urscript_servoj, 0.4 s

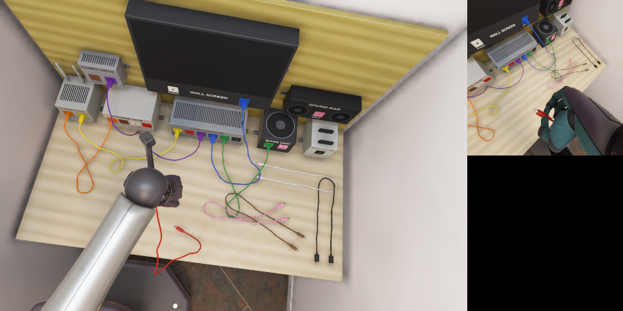R joints 57 8 38 88 -2 75 56, 466 -121 366, 0 57 -82, 31 -78 -54, 0, tips 17 37 106, 19 56 108, 7 45 63, -10 43 56, -22 42 50. Torso joints 621. Base. Camera 310 -265 1158, 33 -6 -94, 12 -99 11
servoj([1.0001, 0.1377, 0.6707, 1.5398, -0.0426, 1.3133, 0.9820])
rq_move(255)
set_thumb([0.017, 0.037, 0.106])
set_index([0.019, 0.056, 0.108])
set_middle([0.007, 0.045, 0.063])
set_ring([-0.010, 0.043, 0.056])
set_little([-0.022, 0.042, 0.050])
set_torso([0.621])
set_base([0.000, 0.000, 0.0000])

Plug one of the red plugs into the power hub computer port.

servoj([0.7193, 0.2318, 0.6517, 1.7696, -0.4080, 0.9763, 1.5355])
set_thumb([0.019, 0.055, 0.095])
set_index([0.022, 0.039, 0.097])
set_little([-0.022, 0.042, 0.051])
